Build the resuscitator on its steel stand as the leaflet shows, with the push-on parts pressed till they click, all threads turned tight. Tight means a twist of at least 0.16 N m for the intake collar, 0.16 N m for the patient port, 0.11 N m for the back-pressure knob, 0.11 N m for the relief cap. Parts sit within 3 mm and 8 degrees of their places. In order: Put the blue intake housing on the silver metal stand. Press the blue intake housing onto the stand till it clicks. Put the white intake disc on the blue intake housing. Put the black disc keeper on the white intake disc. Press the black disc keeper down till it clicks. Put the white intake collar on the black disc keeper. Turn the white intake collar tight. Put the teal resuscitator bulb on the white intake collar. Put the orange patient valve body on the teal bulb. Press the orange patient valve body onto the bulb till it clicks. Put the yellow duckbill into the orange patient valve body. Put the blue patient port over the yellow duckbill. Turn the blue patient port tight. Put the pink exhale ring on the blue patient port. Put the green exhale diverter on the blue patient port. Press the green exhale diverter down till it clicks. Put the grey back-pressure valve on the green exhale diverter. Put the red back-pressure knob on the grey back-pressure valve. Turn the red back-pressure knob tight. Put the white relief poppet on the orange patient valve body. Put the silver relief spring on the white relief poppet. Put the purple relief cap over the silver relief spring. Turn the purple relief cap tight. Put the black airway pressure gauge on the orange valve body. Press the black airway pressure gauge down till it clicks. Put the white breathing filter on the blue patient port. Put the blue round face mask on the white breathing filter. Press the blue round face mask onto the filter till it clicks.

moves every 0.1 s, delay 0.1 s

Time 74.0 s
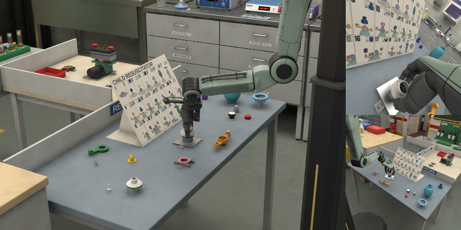C522 R510730768499600500515500599050t519521648i531590650m508590650r487552567e593652729

R499501499499549499500
R498501499499548499500
R498501500499546499500t502514498i499492498m500493498
R499501500499531499500t501506499i499497499m500497499
R499500500499513499500t500499500i500500501m500500501
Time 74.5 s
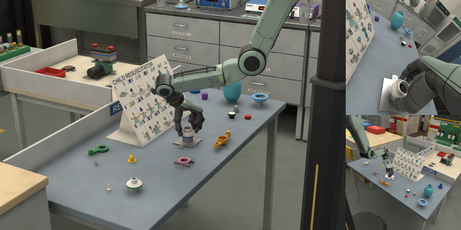C522 R510730768499600501586500551050t520521649i531591650m508590650r487552567e566644735

Ri500500501m500501500
Rt500499500i500501500
Rt500499500m500501499
Rt500498500i500502499m500502500
Rt500494500i500506500m500506500r500499502
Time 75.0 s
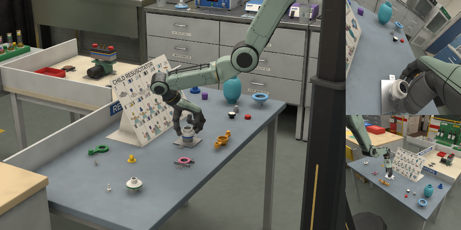C522 R510730768500600500591500540054t519519648i531593650m508592650r487552567e562643736

Rt500496500m500506500r500498506
Ri500503500m500504500r500499507
Rm500501500r500499507
Rm500499500r500499506
Rr500498505
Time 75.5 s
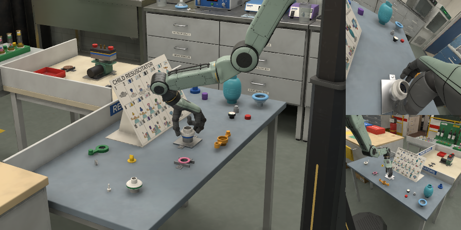C522 R510730768500600500591500540064t519515648i531598650m508598650r487550574e562643736

hold
hold
R500501500500480500500r500500501
R500501500500459500500
R502500499500452500500
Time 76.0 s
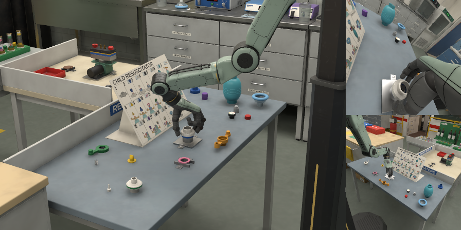C522 R509730768500600500586500551064t519515648i531598650m508597650r487548579e565644735

R502499499500452501500
R501499499500453501500
R501500500501454501500
R501500500501457501500
R501500500500461501500
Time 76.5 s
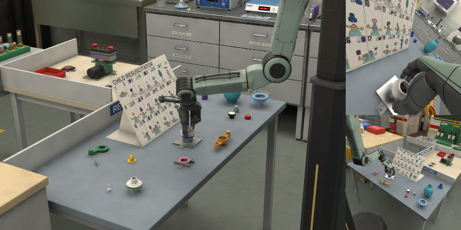C522 R510730768501600500506500600064t519515648i531598650m508597650r487548580e597652729

R500499500500463501500
R501500500501467501500
R501500500501473501500
R500500500500475501500
R500500500500476501500
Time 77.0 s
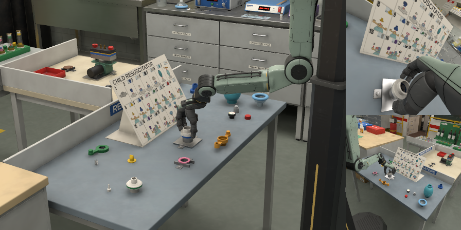C522 R510730768501600500451500587064t519515648i531598650m508597650r487548580e610652727

R501500501500477501500
R501500501500479500500
R500500500500481500500
R500499500500481501500
R500500501500481500500
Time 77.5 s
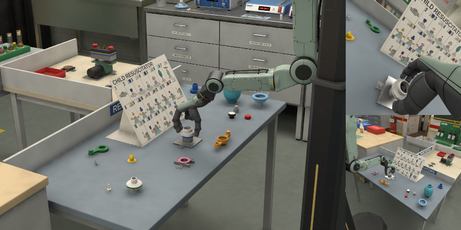C522 R510730768501600500419500559064t519515648i531598650m508597650r487548580e615651724

R500500501500480500500
R500500500500480500500
R500500500500480500500
R500500500499480500500
R500500501499480500500
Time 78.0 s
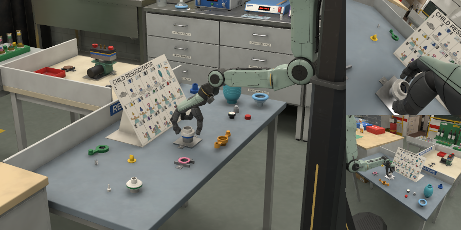C522 R510730768500600501403500525064t519515648i531598650m508597650r487548580e612652723

R500500501500479500500
R500499501500476500500
R501500500500474500500
R500500500500473500500
R500501500500469499500
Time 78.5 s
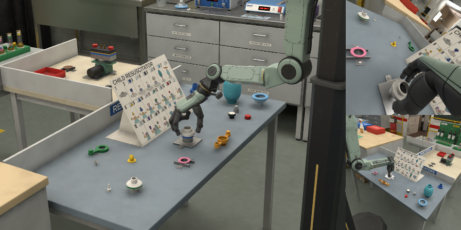C522 R510730768500600500402500482064t519515648i531598650m508597650r487548580e605652727

R500500501500464499500
R499500501500460499500
R499500501500456499500
R500500501499453499500
R500500501499451499500
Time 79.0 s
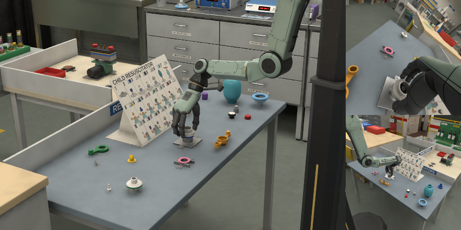C522 R510730768499600501438500422064t519515648i531598650m508597650r487548580e588650741

R499499500500450499500
R499499500501450499500
R500500500500450499500t500502500i500498500m500498500
R500500500500450498500t500504500r500500499
R499499500501457498500t500501500i500499500m500499500r499500500
